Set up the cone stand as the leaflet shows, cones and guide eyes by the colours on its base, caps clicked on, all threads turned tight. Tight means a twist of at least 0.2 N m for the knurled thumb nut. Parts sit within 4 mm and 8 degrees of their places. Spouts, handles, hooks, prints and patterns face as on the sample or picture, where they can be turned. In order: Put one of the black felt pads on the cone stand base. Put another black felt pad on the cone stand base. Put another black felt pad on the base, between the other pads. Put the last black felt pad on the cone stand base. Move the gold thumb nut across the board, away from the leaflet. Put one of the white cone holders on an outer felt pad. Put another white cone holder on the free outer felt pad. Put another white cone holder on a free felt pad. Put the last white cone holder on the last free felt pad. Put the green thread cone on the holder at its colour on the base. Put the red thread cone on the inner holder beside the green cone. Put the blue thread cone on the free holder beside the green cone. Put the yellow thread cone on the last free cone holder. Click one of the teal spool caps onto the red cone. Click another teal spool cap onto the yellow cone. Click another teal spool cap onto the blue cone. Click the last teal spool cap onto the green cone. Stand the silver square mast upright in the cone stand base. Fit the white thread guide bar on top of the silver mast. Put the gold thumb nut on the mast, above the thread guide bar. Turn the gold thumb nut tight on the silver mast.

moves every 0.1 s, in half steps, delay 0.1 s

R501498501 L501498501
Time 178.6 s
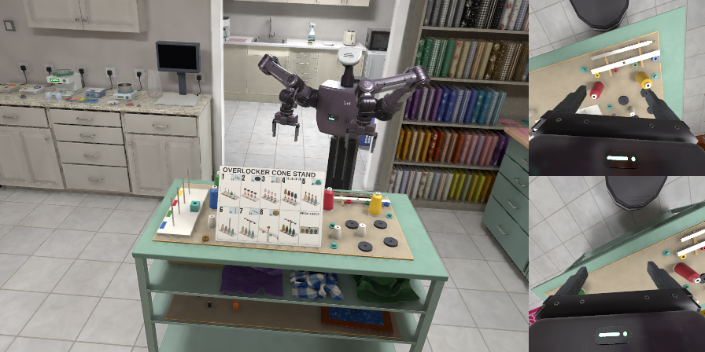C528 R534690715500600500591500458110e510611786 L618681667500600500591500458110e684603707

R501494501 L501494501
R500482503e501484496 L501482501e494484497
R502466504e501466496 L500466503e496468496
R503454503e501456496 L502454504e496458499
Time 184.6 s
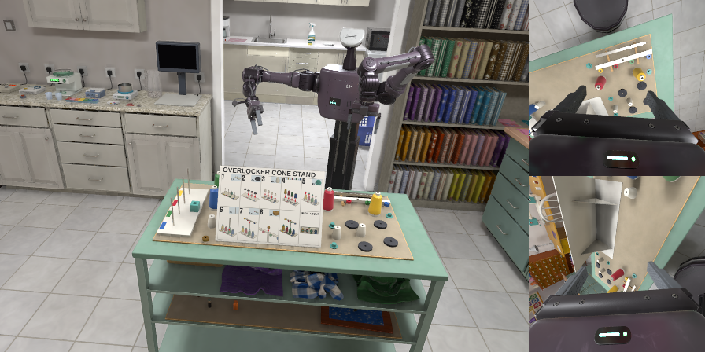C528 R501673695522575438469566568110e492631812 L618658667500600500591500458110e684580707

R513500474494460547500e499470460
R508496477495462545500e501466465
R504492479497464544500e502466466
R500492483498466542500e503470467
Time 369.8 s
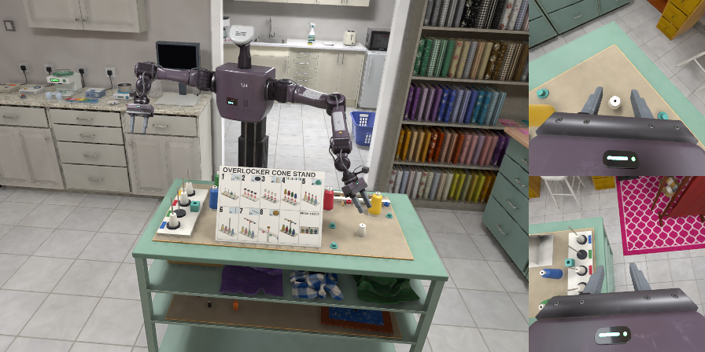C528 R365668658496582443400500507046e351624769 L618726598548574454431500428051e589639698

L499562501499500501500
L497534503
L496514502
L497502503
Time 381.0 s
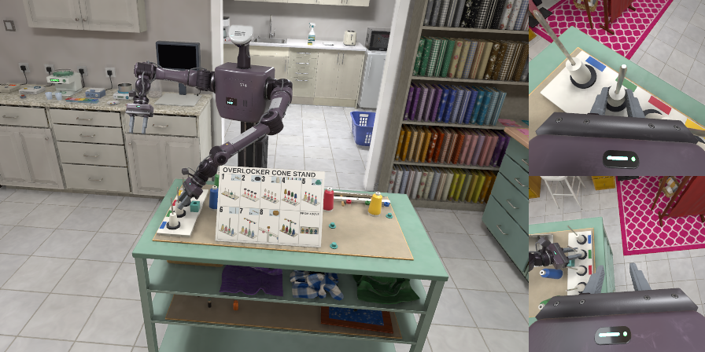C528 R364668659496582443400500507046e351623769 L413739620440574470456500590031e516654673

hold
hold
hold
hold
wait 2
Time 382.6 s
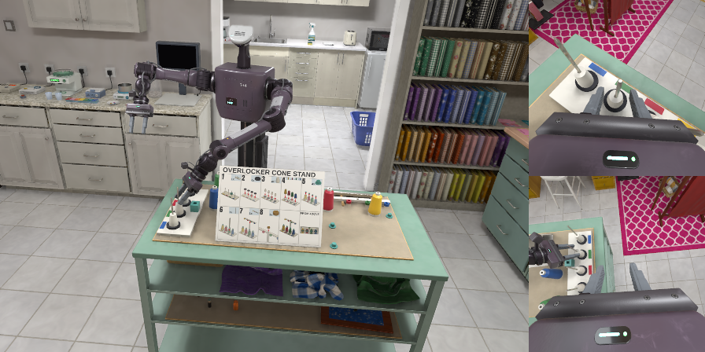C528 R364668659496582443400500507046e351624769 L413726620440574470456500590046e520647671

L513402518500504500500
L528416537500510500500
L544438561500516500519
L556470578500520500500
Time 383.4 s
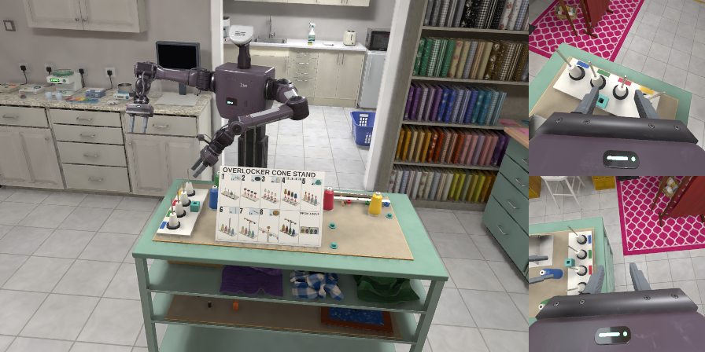C528 R364668659496582443400500507046e351624769 L433708650434574485480501598065e548634671

L560508590501524499500e558498517
L562508589501524501500e557496521
L562510589501522501500
L562514589500522500500
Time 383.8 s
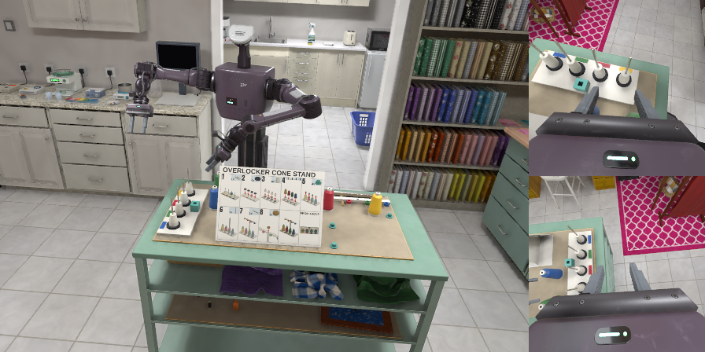C528 R364668659496582443400500507046e351624769 L444709667433574496495501600065e562634676

L557520582500522500500
L541538558501516499500
L522548529501508499500
L509538511
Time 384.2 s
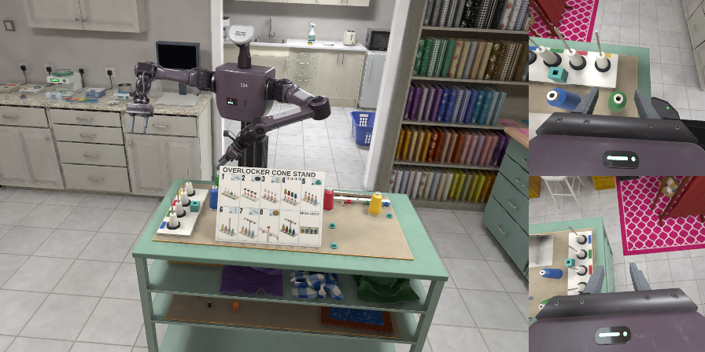C528 R365668659496582443400500507046e351624769 L453717680433575504507501600065e570637680

L503518503
L500506503
hold
L503498503
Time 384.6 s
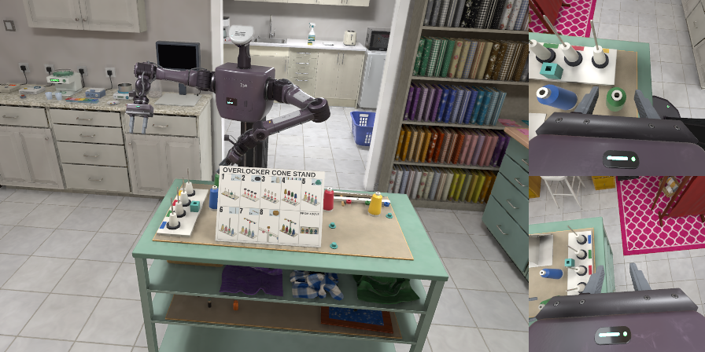C528 R364668659496582443400500507046e351624769 L453720680434575504507501600065e569639680

hold
L501500501
L497504503
L496512504501500501500
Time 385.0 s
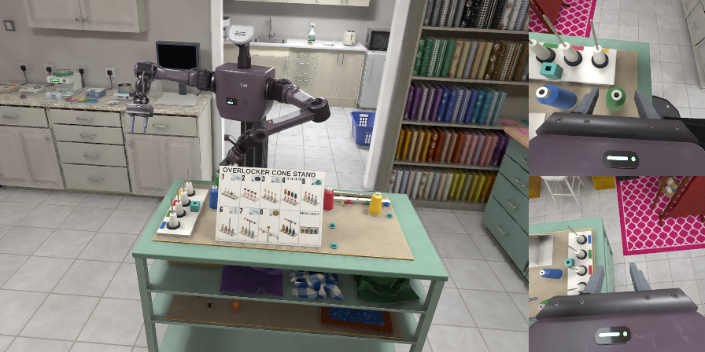C528 R364668659496582443400500507046e351624769 L453720680434575504507501600065e569639680

L499524504
L501536501
L501542501e484518493
L501540501e484514493
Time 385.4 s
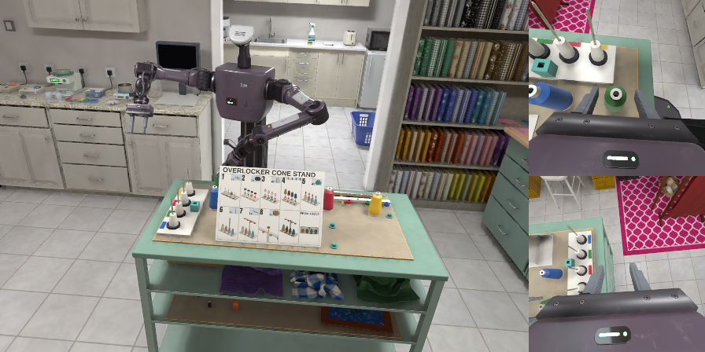C528 R364668659496582443400500507046e351624769 L452727680433574505507500600065e567642679

L503532503
L503520500
hold
L501500501
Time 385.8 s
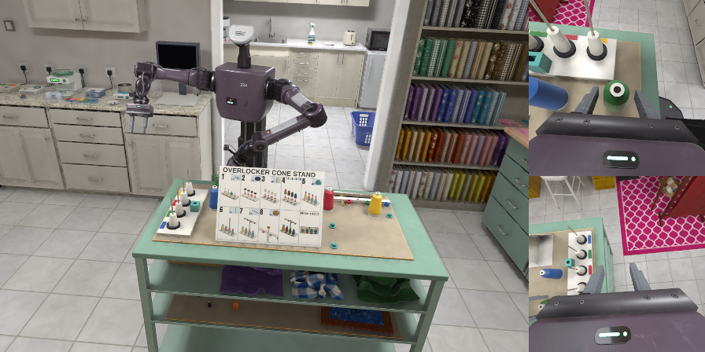C528 R364668659496582443400500507046e351623769 L452733680433574505507500600065e566644679

L501498501500500500476
hold
hold
hold
hold
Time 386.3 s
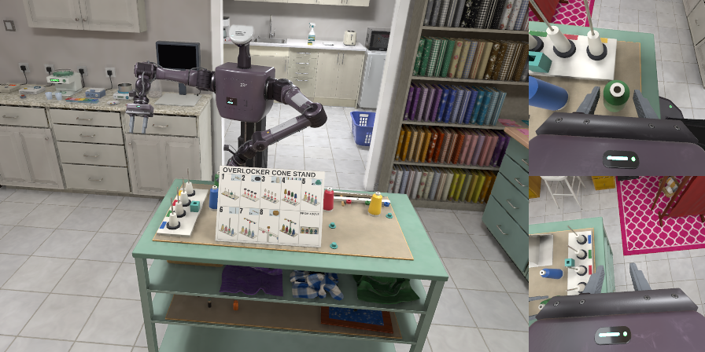C528 R364668659496582443400500507046e351623769 L452732680433574505507500600047e566644679

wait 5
L500502503
hold
hold
hold
L500486503
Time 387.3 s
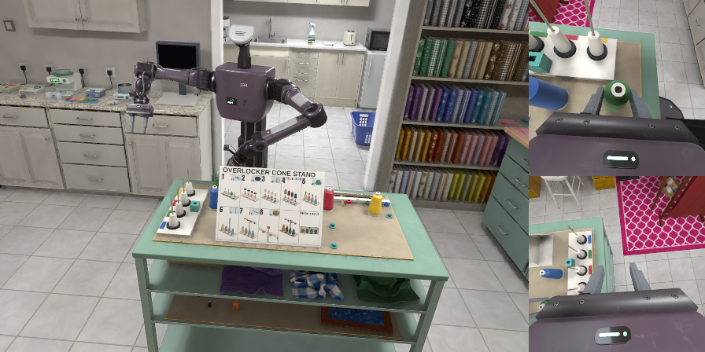C528 R364668659496582443400500507046e351623769 L452732680433574505507500600046e565644679

L500464500
L488436483499496501500
L478420465499490501500
L466420446500486500500
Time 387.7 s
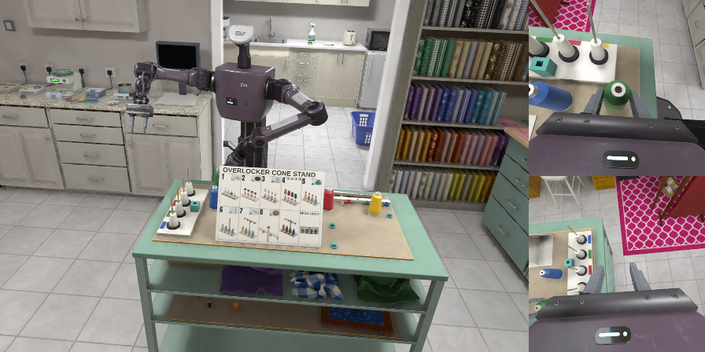C528 R364668659496582443400500507046e351623769 L450723678433574503504500600046e566639679

L456428433500484500500e461466480
L450430428500482500500
L451430426500480500500
L453430428500480500500
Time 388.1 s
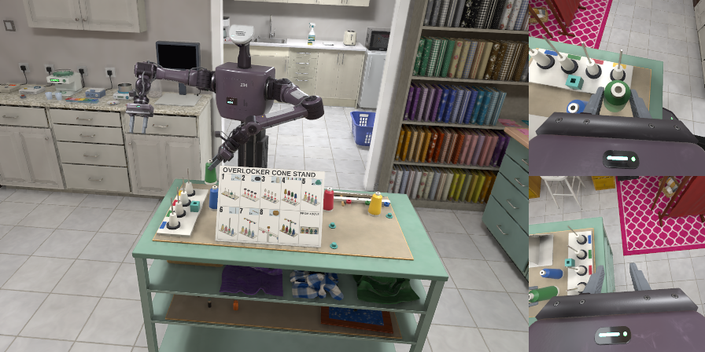C528 R364668658496582443400500507046e351623769 L441707662433574494492500600046e558632674

L453430428499482501500
L451434426499480501500
L451438423500480500500
L450440422500480500500e432470490
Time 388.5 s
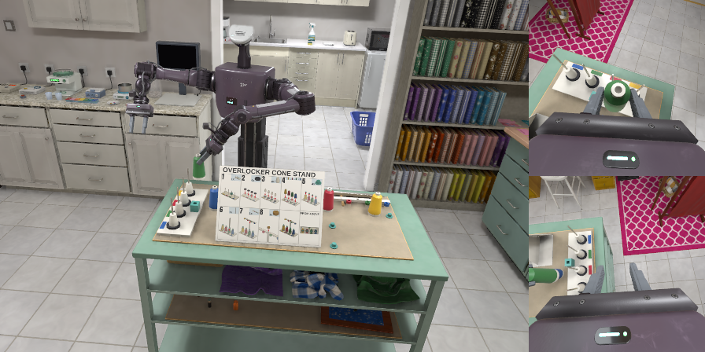C528 R364668659496582443400500507046e351623769 L430692646435574485477500597046e546627671

L448446421500480500500e426474493
L448460418497478500500e421482496
L451480421497478500500
L465516441499484501500
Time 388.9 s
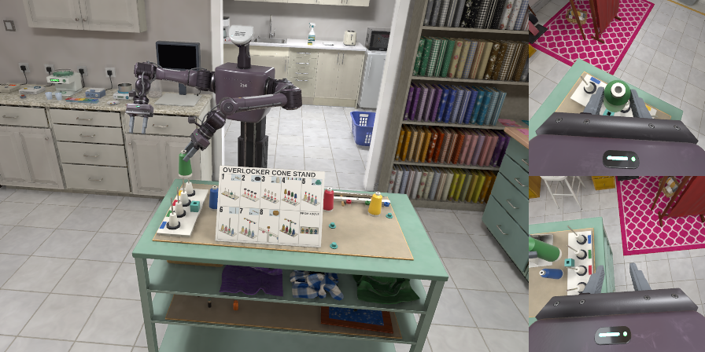C528 R364668659496582443400500507046e351624769 L418682627438574474462500592046e529622670

L482546466500490500500
L497542486
L503520497
L503506503499500501500
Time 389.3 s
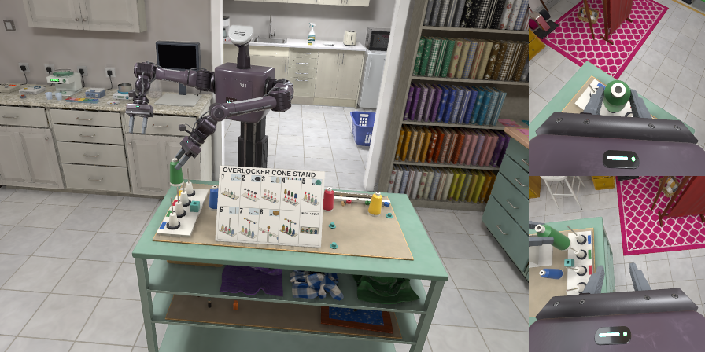C528 R364668658496582443400500507046e351624769 L413689620440574471456500590046e524626670

L504502504
L503502503
hold
hold
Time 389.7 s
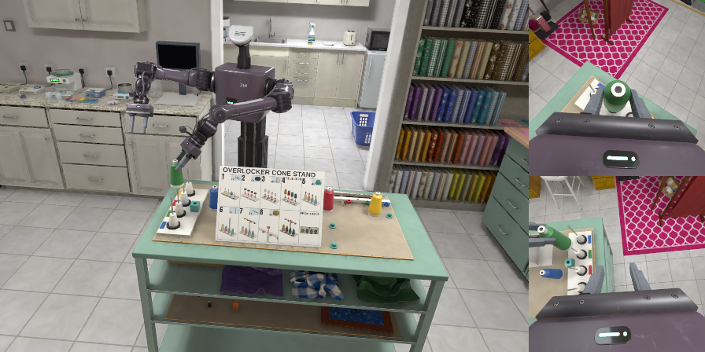C528 R364668659496582443400500507046e351624770 L413690620440574470456500590046e524627670

hold
hold
hold
L506496503
hold
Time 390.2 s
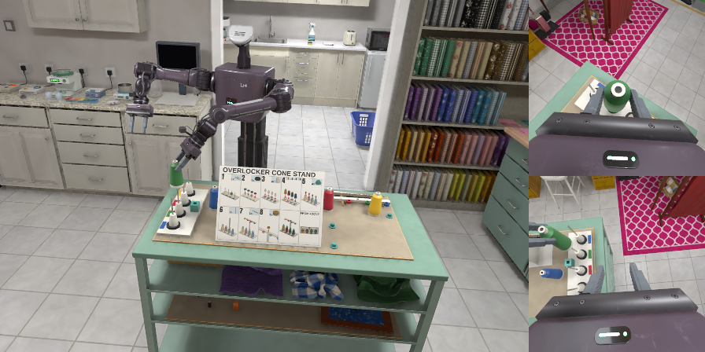C528 R364668659496582443400500507046e351624769 L413690620440574470456500590046e525627670

L504496501
hold
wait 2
L501504501
L501512501
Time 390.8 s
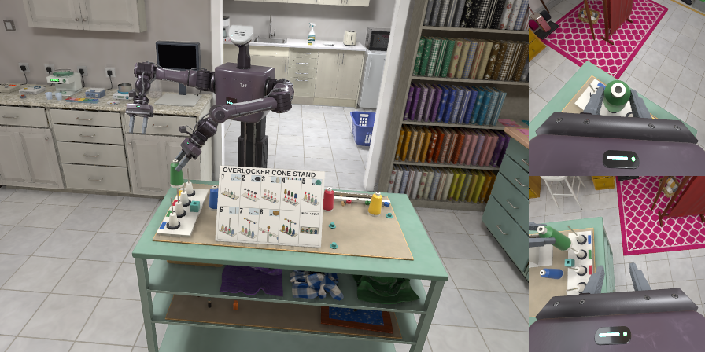C528 R364668659496582443400500507046e351624769 L413690620440574470456500590046e525627670

L501524501501500499500
L503536503
L503552503
L504566501499500501500
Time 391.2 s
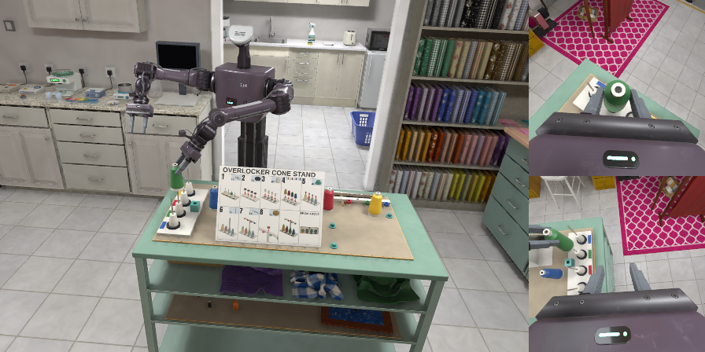C528 R364668659496582443400500507046e351624769 L413699620440575471456500590046e523631670

L504572501
L503574503
L503572503
L503568503
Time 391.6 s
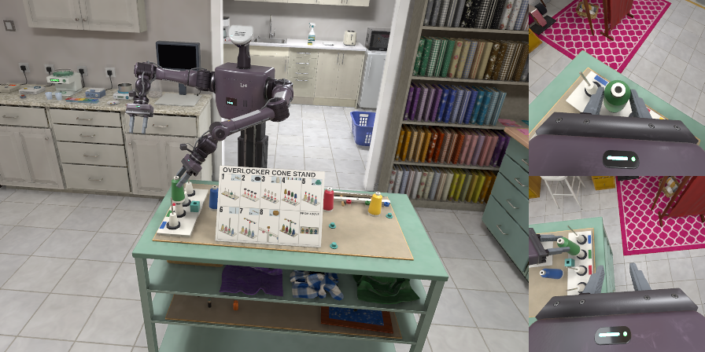C528 R364668659496582443400500507046e351624769 L413716620440574471456500590046e521640670

L504552501
L503534503
L503522503
L503516503500500500515
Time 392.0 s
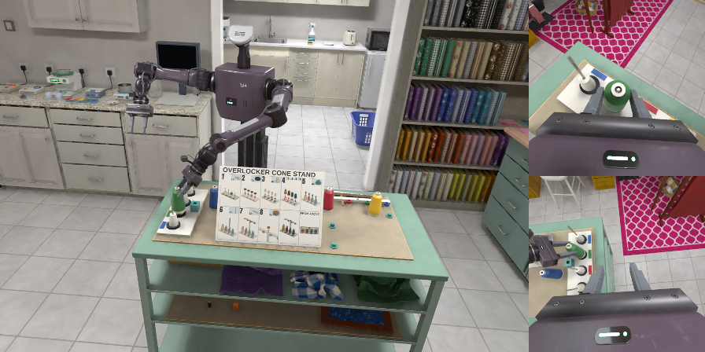C528 R364668659496582443400500507046e351624769 L413725620440574471456500590046e519645671

hold
hold
L504500501
hold
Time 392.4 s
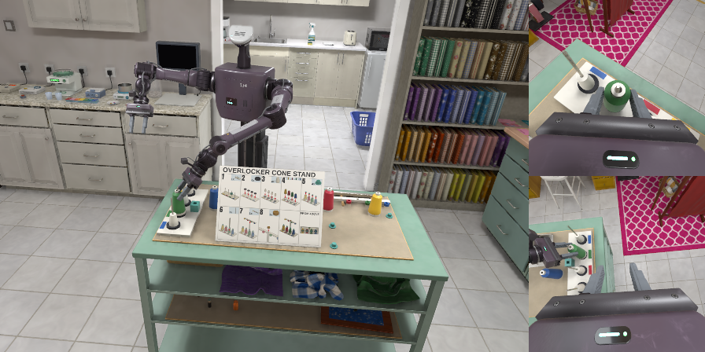C528 R364668659496582443400500507046e351624769 L413726620440574471456500590050e519646671

hold
hold
hold
L503482503
L503462503
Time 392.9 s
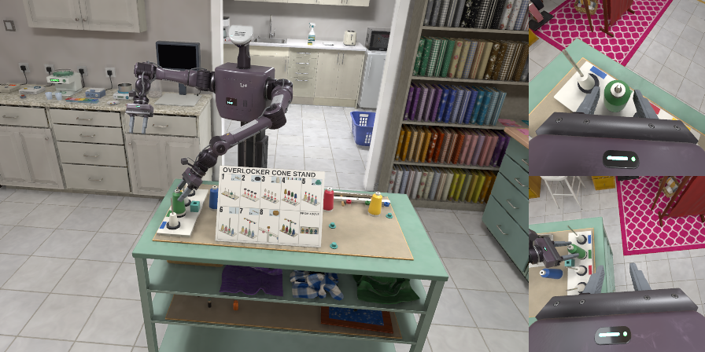C528 R364668659496582443400500507046e351624769 L413726620440575471456500590061e519645671

L504434501
L511412503500498500500
L534406505501490501500
L557412507503484500504e552448497
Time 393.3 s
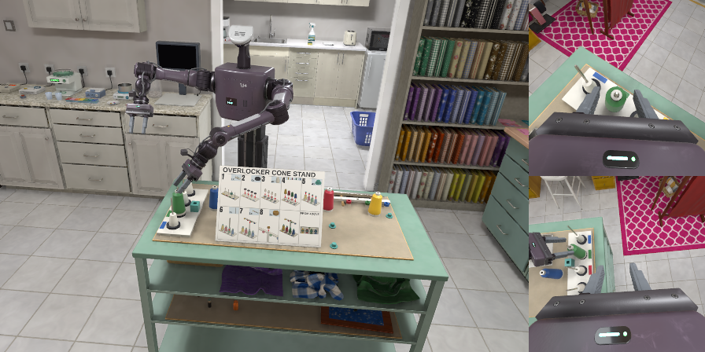C528 R364668659496582443400500507046e351624769 L416708621441574469453500588061e526636669

L570418508504482498500
L572420511503480500500
L572422511503480500500
L574422509504480498500
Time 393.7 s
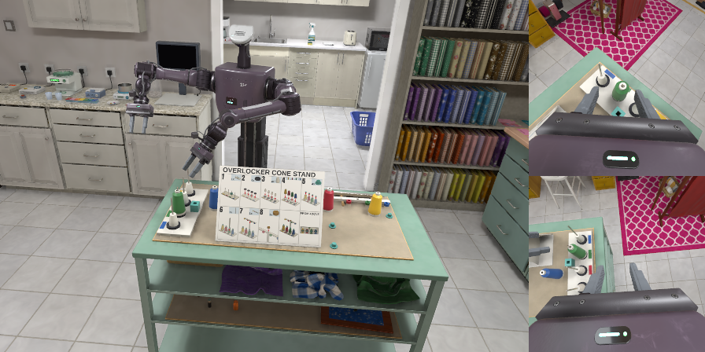C528 R364668659496582443400500507046e351623770 L430693622445575463442498582065e541626670

L579428509504478498500
L585440512503476497500
L595464513504472498500
L605488514504470498500
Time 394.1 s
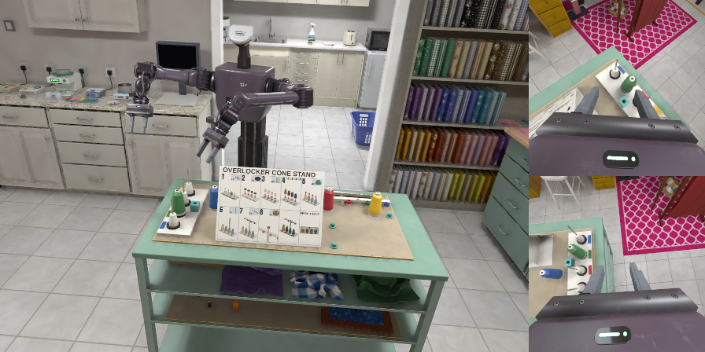C528 R364668659496582443400500507046e351623770 L450678625454577455427497568065e554621675

L611508514504470498500
L611518514504470498500e562504528
L608524514504470498500
L605526517504470498500
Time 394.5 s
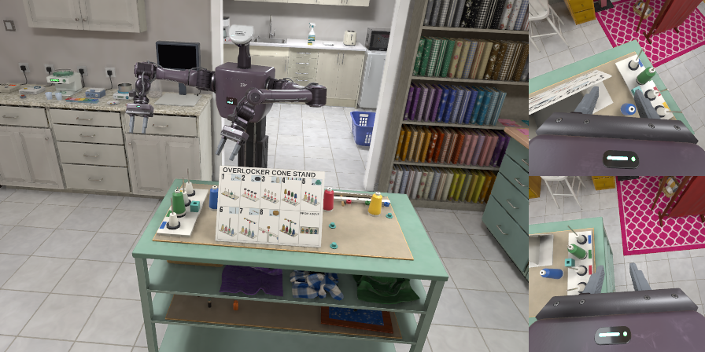C528 R364668659496582443400500507046e351624769 L471680628465578448415496552065e569622681

L605530517506470497500
L605530517506470497500
L605528517504470498500
L606526516504470498500
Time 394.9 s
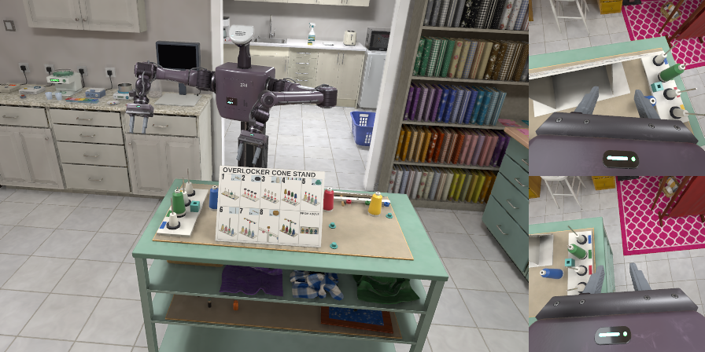C528 R364668659496582443400500507046e351623769 L497687632480580444404495528065e582627691

L605526517504470498500
L605528517504470498500
L605528517504470498500
L604526519504470498500
